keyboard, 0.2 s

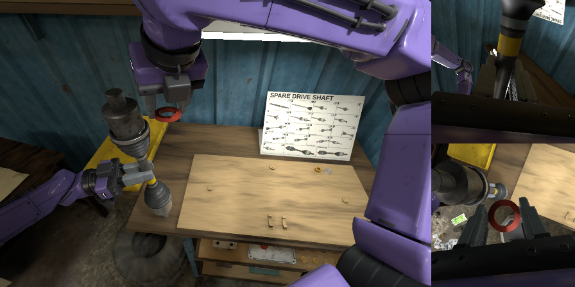R -91 203 300, -27 90 34, 90 11 42, 48. L -184 424 320, 97 -1 25, -25 0 97, 25. Base. Head -23 45. Camera 713, 0 71 71, 100 0 0

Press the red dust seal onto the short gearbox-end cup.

R> a28 r35 s14 i4 q4 l1 x8 L> x10
